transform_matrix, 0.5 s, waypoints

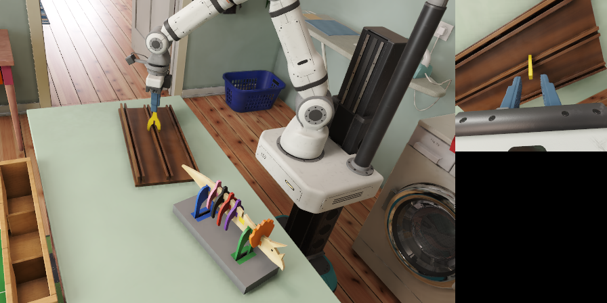R 474 -286 116, 0 0 -100, -52 -86 0, 30. Camera 876 767 770, -46 -67 -58, -87 46 16
matrix: 0.857 -0.515 -0.002 0.474 -0.515 -0.857 0.003 -0.286 -0.003 -0.002 -1.000 0.116; gripper: 0.030

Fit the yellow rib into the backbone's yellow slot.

matrix: 0.857 -0.515 -0.002 0.475 -0.515 -0.857 0.004 -0.286 -0.004 -0.002 -1.000 0.091
